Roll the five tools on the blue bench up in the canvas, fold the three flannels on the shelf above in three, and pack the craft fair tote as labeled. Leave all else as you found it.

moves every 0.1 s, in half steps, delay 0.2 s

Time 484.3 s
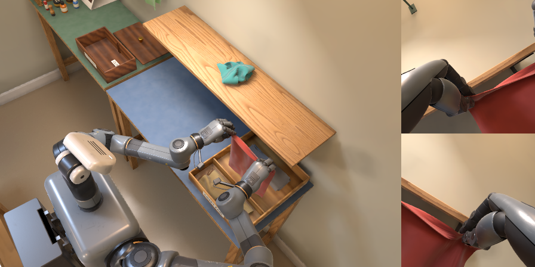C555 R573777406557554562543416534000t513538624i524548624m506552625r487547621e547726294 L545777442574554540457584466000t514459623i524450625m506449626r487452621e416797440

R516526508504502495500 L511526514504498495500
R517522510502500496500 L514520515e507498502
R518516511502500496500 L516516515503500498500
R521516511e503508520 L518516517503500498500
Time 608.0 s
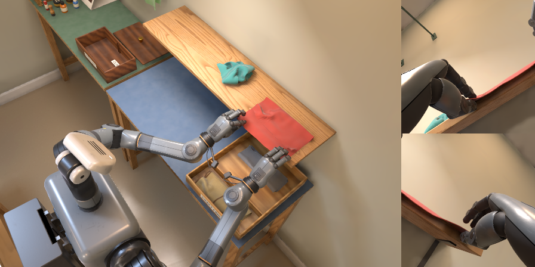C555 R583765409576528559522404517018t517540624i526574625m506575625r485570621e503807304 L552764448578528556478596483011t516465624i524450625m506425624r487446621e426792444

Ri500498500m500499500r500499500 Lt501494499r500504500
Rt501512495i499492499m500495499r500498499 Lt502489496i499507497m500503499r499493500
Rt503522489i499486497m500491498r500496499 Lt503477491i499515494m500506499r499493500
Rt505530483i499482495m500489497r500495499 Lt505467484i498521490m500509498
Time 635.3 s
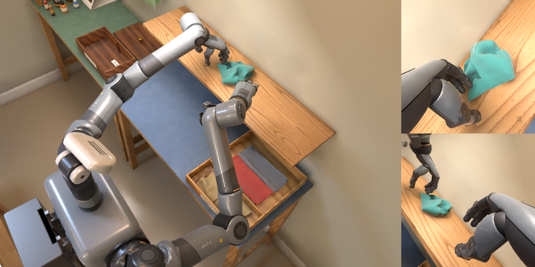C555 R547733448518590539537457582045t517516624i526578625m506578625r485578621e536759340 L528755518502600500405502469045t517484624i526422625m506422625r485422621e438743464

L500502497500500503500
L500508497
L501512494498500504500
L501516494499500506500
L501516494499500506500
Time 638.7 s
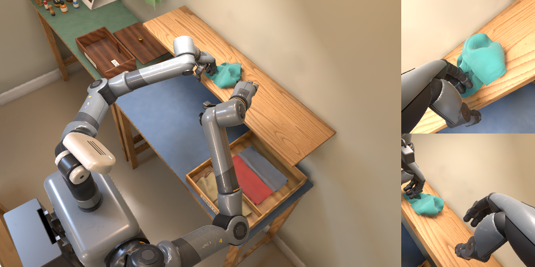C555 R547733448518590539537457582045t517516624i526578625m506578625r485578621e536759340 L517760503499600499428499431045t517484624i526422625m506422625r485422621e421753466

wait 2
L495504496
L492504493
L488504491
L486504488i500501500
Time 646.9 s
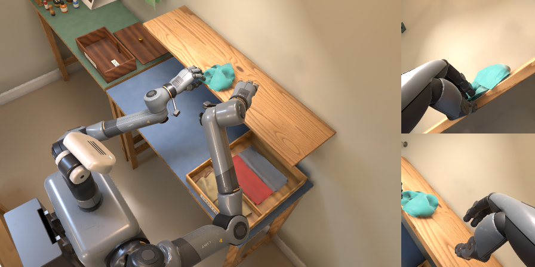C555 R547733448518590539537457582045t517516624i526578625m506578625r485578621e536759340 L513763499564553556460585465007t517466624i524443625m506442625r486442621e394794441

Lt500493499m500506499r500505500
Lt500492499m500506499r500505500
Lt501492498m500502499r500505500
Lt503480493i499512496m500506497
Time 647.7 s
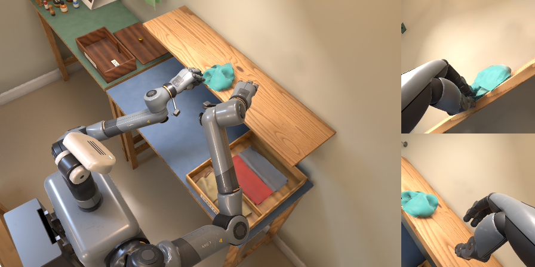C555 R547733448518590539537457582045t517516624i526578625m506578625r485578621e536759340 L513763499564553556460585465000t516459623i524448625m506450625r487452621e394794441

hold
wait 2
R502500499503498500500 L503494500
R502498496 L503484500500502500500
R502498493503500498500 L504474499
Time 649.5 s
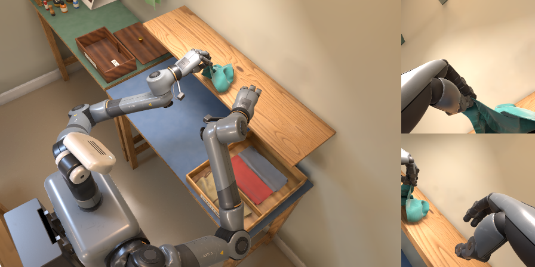C555 R549728438523582553532443575045t517516624i526578625m506578625r485578621e538767330 L520734496568552552459586468000t514456622i524451625m506448625r487452621e401775458

R504486469509500498500 L520432493500504497500
R504486469510498497500 L520432490500506497500
R503486470509498496500 L520434490502506499500
R502488473508498497500 L519434488502506499500
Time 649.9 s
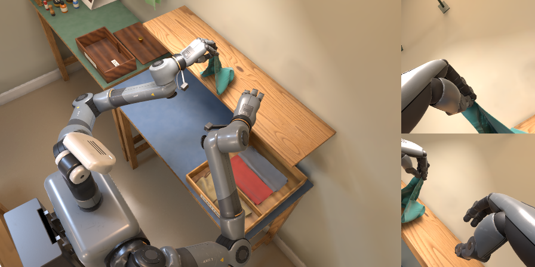C555 R549725432524578558531438572045t517516624i526578625m506578625r485578621e538769326 L524721495570551550459586470000t514456622i524451625m506448625r487452621e405767462

R500490477508498497500 L515434486502504496500
R500488480508498497500 L514434485502504496500e524462512
R500488480506498498500e503504480 L514436485502504496500e523460510
R501490482506498498500 L514434485502504496500
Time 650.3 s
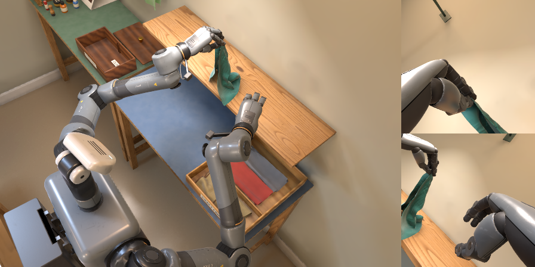C555 R550723427525573563528432568045t517516624i526578625m506578625r485578621e538772322 L528706492573549548459587473000t514456622i524451624m506448625r487452621e412759465

R501490482506500498500 L514436485503504498500
R501492482506500498500 L514440485505504496500
R500492483506498498500 L514442485504504495500
R500490483506498498500 L514440485502504496500
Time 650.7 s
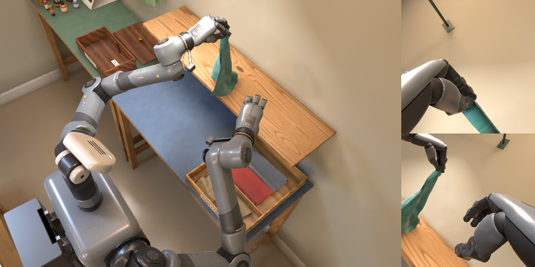C555 R550720422526569567526428564045t517516624i526578625m506578625r485578621e538774317 L532691489575546547460589476000t514456622i524451624m506448625r487452621e419749467

R501490482508498497500 L512436483502504496500
R500490480508498497500 L512436483502506496500
R500490480506500498500 L512438483502506496500
R500490483506500498500 L512444486502504496500
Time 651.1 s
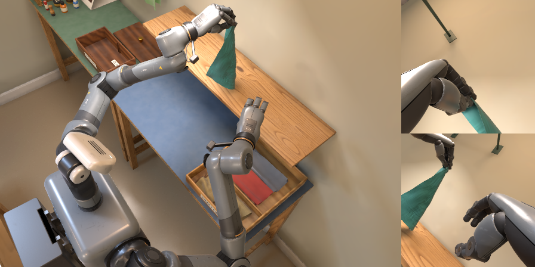C555 R550718419526566570524425562045t517516624i526578625m506578625r485578621e537776315 L535680486578544545462590478000t514456622i524451624m506448625r487452621e424744467

R499492488 L510454490502502496500
R500496493502498499500 L505470494e510482500
L502486496
R500500500502500499500 L500494500
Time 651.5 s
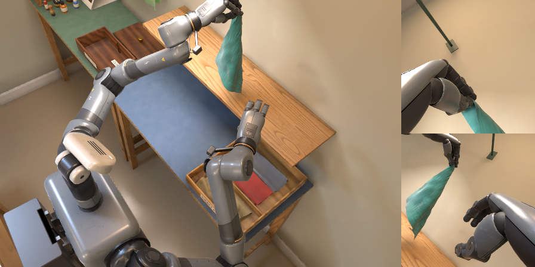C555 R550716415527563573522422559045t517516624i526578625m506578625r485578621e537777313 L537667483580541543464591480000t514456622i524451624m506448625r487452621e431737466

R500498500
hold
hold
hold
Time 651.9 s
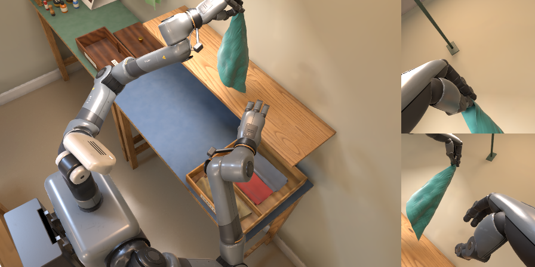C555 R550716415527562574521421558045t517516624i526578625m506578625r485578621e537778312 L538666483580541543464591480000t514456622i524451624m506448625r487452621e431736466

hold
hold
hold
hold
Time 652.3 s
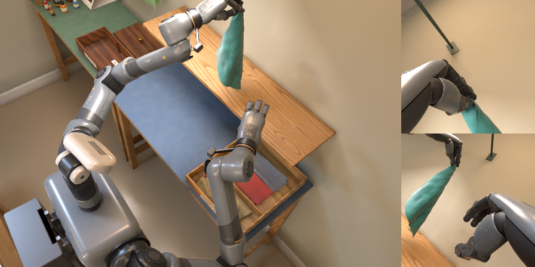C555 R550716415527562574521421558045t517516624i526578625m506578625r485578621e537778312 L538666483580541543464591480000t514456622i524451624m506448625r487452621e431736466

hold
hold
hold
hold
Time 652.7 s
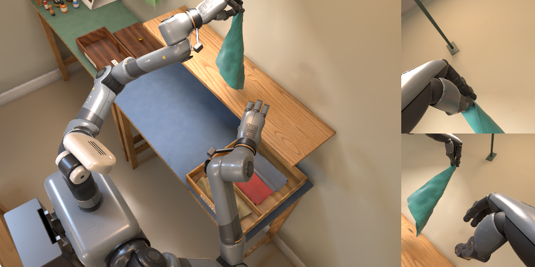C555 R550716415527562574521421558045t517516624i526578625m506578625r485578621e537778312 L538666483580541543464591480000t514456622i524451624m506448625r487452621e431736466

hold
hold
hold
hold
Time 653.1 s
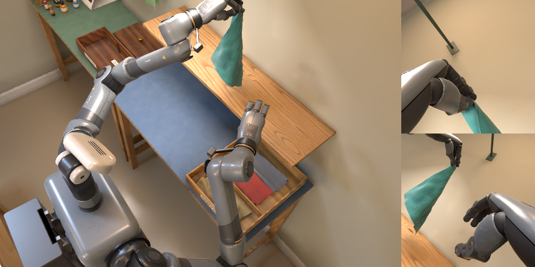C555 R550716415527562574521421558045t517516624i526578625m506578625r485578621e537778312 L538666483580541543464591480000t514456622i524451624m506448625r487452621e431736466

hold
hold
hold
hold
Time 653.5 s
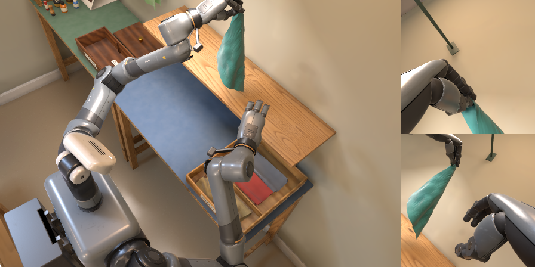C555 R550716415527562574521421558045t517516624i526578625m506578625r485578621e537778312 L538666483580541543464591480000t514456622i524451624m506448625r487452621e431736466

hold
hold
hold
hold
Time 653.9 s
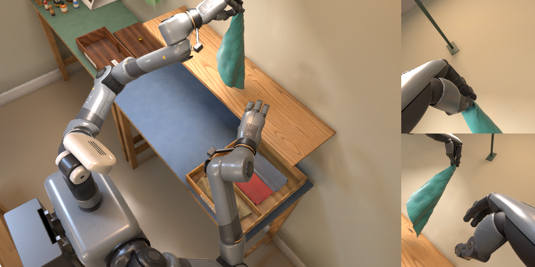C555 R550716415527562574521421558045t517516624i526578625m506578625r485578621e537778312 L538666483580541543464591480000t514456622i524451624m506448625r487452621e431736466

hold
hold
hold
hold
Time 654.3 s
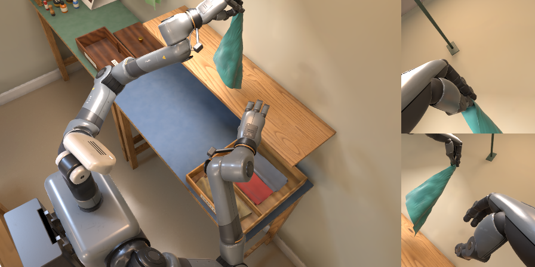C555 R550716415527562574521421558045t517516624i526578625m506578625r485578621e537778312 L538666483580541543464591480000t514456622i524451624m506448625r487452621e431736466

hold
hold
hold
hold
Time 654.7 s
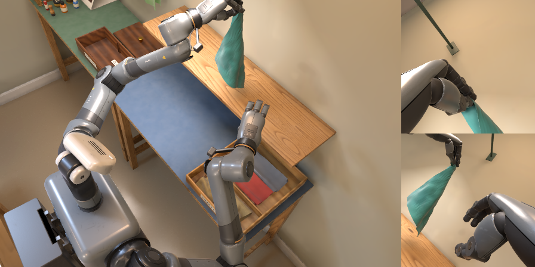C555 R550716415527562574521421558045t517516624i526578625m506578625r485578621e537778312 L538666483580541543464591480000t514456622i524451624m506448625r487452621e431736466

hold
hold
hold
hold
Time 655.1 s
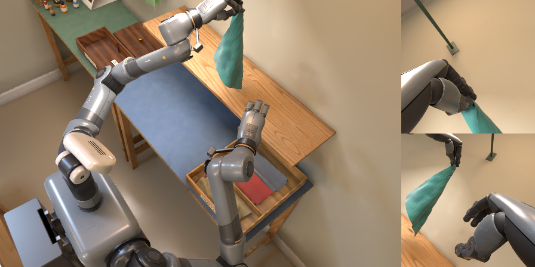C555 R550716415527562574521421558045t517516624i526578625m506578625r485578621e537778312 L538666483580541543464591480000t514456622i524451624m506448625r487452621e431736466

hold
hold
hold
hold
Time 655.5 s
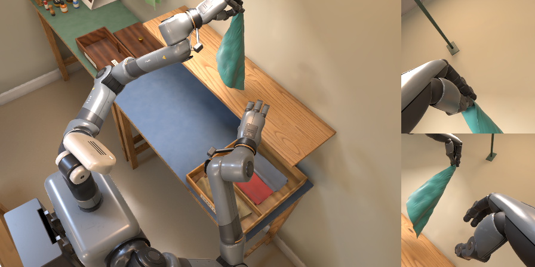C555 R550716415527562574521421558045t517516624i526578625m506578625r485578621e537778312 L538666483580541543464591480000t514456622i524451624m506448625r487452621e431736466

hold
hold
hold
hold
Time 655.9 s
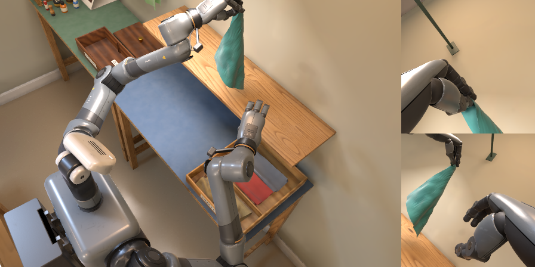C555 R550716415527562574521421558045t517516624i526578625m506578625r485578621e537778312 L538666483580541543464591480000t514456622i524451624m506448625r487452621e431736466

hold
hold
hold
hold
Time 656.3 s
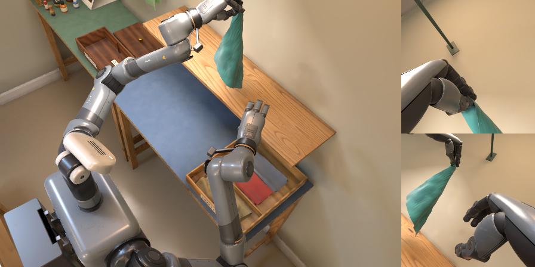C555 R550716415527562574521421558045t517516624i526578625m506578625r485578621e537778312 L538666483580541543464591480000t514456622i524451624m506448625r487452621e431736466

hold
hold
hold
hold
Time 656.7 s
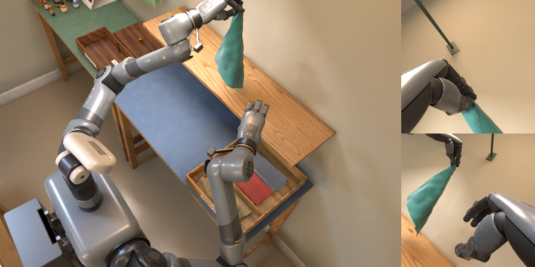C555 R550716415527562574521421558045t517516624i526578625m506578625r485578621e537778312 L538666483580541543464591480000t514456622i524451624m506448625r487452621e431736466

hold
hold
hold
hold
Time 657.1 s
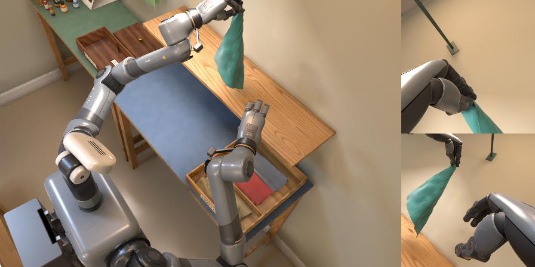C555 R550716415527562574521421558045t517516624i526578625m506578625r485578621e537778312 L538666483580541543464591480000t514456622i524451624m506448625r487452621e431736466

hold
hold
hold
hold
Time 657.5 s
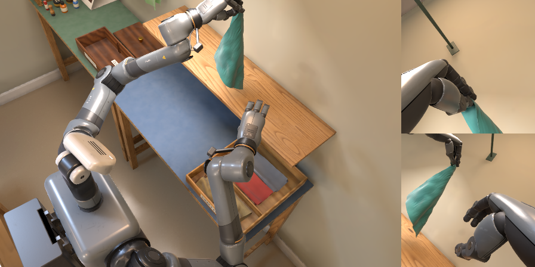C555 R550716415527562574521421558045t517516624i526578625m506578625r485578621e537778312 L538666483580541543464591480000t514456622i524451624m506448625r487452621e431736466

R506506488498502501500 L505500486501504502500
R515512474497504502500 L511500472500510503500
R525520456497506502500 L519500455498514504500
R532526446496508501500 L525500443498516504500
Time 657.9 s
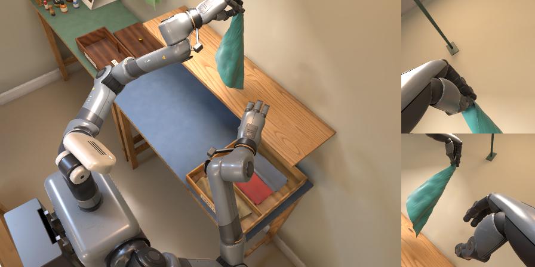C555 R551716415527562573522422558045t517516624i526578625m506578625r485578621e537778312 L538666482581541543464591481000t514456622i524451624m506448625r487452621e431736466

R537528439494510502500 L527500437499518506500
R538528438494510502500 L528500434499518506500
R537530439494512502500 L526502435498518507500
R535530441495512504500 L526502438498518507500
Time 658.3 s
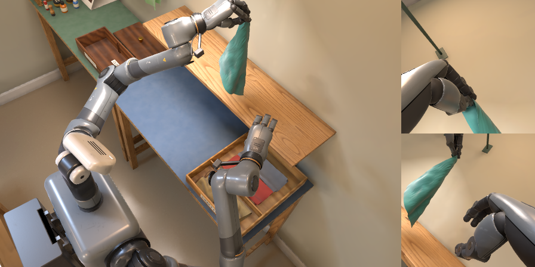C555 R558722402531565569527424559045t517516624i526578625m506578625r485578621e534782300 L544666469584545531458590485000t513456622i524451624m506448626r487452621e436734465

R536528442495510504500 L526502438496520505500e520488493
R535530446494508502500 L527502437498520504500e521486491
R528528454496508501500 L529504435499518506500e521490491
R521524461497508502500 L529508435499518506500
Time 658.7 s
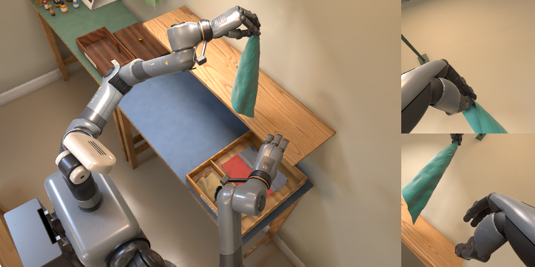C555 R565728391534568565533427560045t517516624i526578625m506578625r485578621e531785292 L549667456585548520453588489000t513456622i524451624m506448626r487452621e439732464

R518522471498506501500 L527512437500518503500
R515522476500504500500 L525510441500518503500
R513522478500504500500 L525512441500518503500
R515522476499506498500 L527512437500520503500
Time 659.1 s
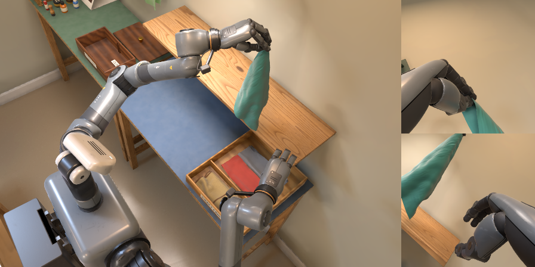C555 R571734382537570561537428559045t517516624i526578625m506578625r485578621e525788284 L556669440585551507449586496000t513456622i524451624m506448626r487452621e446730461

R513522478 L526512438500518503500
R513520480500504500500 L523514447500516503500
R509516488 L519520473500512503500
R503512498500502500500 L513524500500510503500
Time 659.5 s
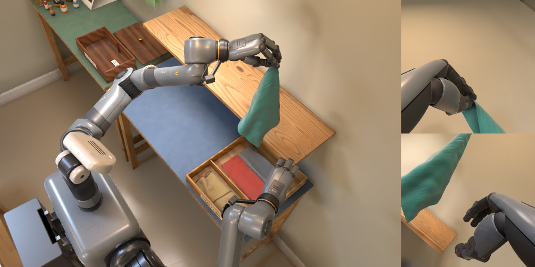C555 R574739377540570560538428558045t517516624i526578625m506578625r485578621e521791280 L562671427584553496447585503000t513456622i524451624m506448626r487452621e452731458

R499508506 L505528524500506503500
R496504511 L500530540500502503500
R496502511 L500530543500502503500
R496502511 L500532543
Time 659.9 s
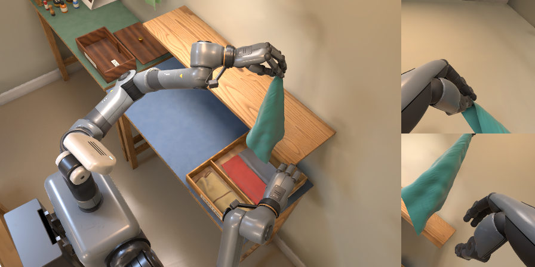C555 R575741376540569560539428558045t517516624i526578625m506578625r485578621e520792280 L564677427583555491445583506000t513456622i524451624m506448626r487452621e450733459

R494504515 L500532543500500503500
R492504519 L501534547501498504500
R489502528 L501532552501496504500
R488502537 L501532557
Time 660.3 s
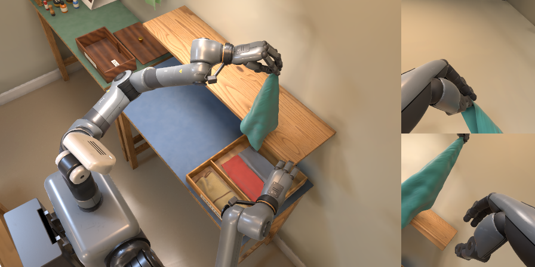C555 R574742379540570560539428558045t517516624i526578625m506578625r485578621e520792281 L564683436582557490444582506000t513456622i524451624m506448626r487452621e447736461

R486502541 L499534558500494503500
R484502542 L499534558500492503500e477506510
R483502540 L499532558501492502500
R485502539 L501534557501494504500
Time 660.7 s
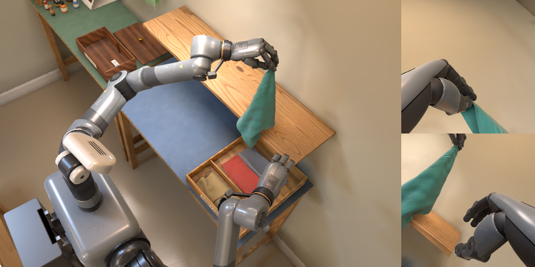C555 R572742386540570559539428558045t517516624i526578625m506578625r485578621e522793286 L564690447581559493442581505000t513456622i524451624m506448626r487452621e442738463

R486502541 L501534557501494504500
R486502541 L500532556500494503500
R486502541 L500530556500492503500
R486502541 L500526553500492503500
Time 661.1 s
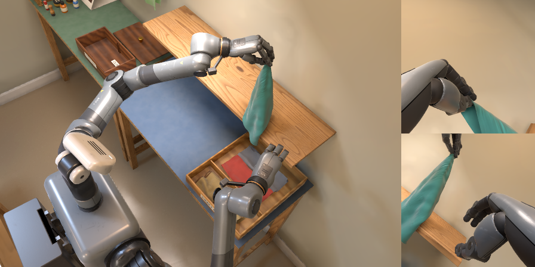C555 R568743394540570559539428558045t517516624i526578625m506578625r485578621e524793293 L564698460580561497439580502000t513456622i524451624m506448626r487452621e438739464

R487504542500502500500 L500524550500492503500
R488504544 L500522553501490504500
R488504547 L500522553501488504500
R489504548500502500500 L500522553501488504500
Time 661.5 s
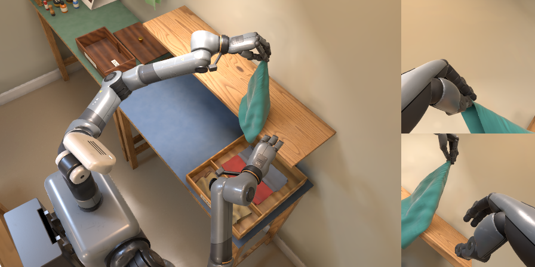C555 R566744403541570559539428557045t517516624i526578625m506578625r485578621e525793301 L564704472578562501438578498000t513456622i524451624m506448626r487452621e437741465

R489504548 L501522552500488503500
R488504547 L501520552500488503500
R488506547500502500500 L500520553501488504500
R489504546 L500518550501490504500
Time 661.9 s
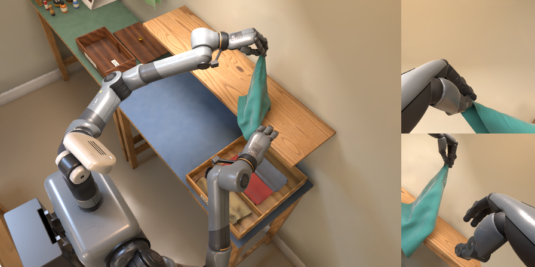C555 R563744414541570558540428557045t517516624i526578625m506578625r485578621e525792309 L564709483576564508436577493000t513456622i524451624m506448626r487452621e436741465

R490504540 L500516543500490503500
R491502532 L499514536500492503500
R495502519 L500510523501494502500
R497500510 L501502512
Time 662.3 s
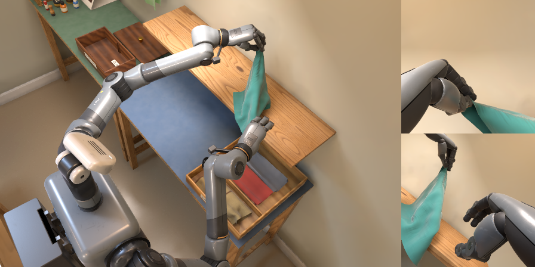C555 R561745424542570558541428557045t517516624i526578625m506578625r485578621e525791317 L564713494574566514435575488000t513456622i524451624m506448626r487452621e437741464

L500500503500498500500
hold
R500500500500502500500
R500500500
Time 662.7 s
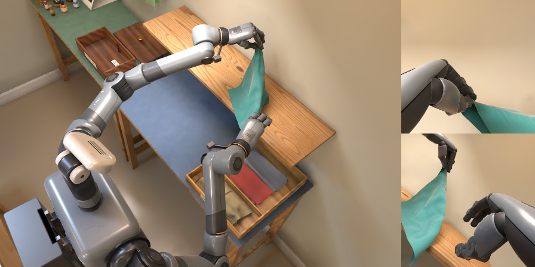C555 R560746427542570558541428557045t517516624i526578625m506578625r485578621e524791319 L565714498573567516435574486000t513456622i524451624m506448626r487452621e438741464

hold
L500500500
hold
hold
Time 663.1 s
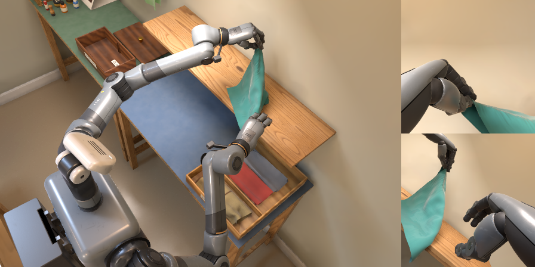C555 R560746427542570558541428556045t517516624i526578625m506578625r485578621e524791320 L564714498573567516435574486000t513456622i524451624m506448626r487452621e438741464

hold
L504508499
L512520499500498503500
L518532497498496504500
L522538496498496504500
L525542496499494506500
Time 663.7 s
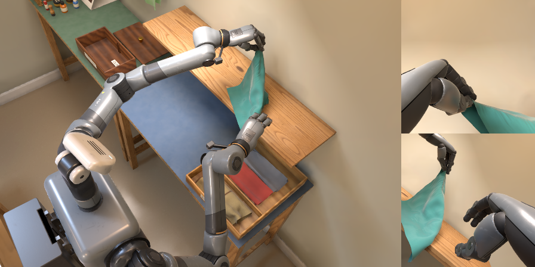C555 R560746427543570558541428556045t517516624i526578625m506578625r485578621e524791320 L566717498572568516434574485000t513456622i524451624m506448626r487452621e439742464

L525542496
L522542496498494504500
L522544496499494506500
L522546493499494508500
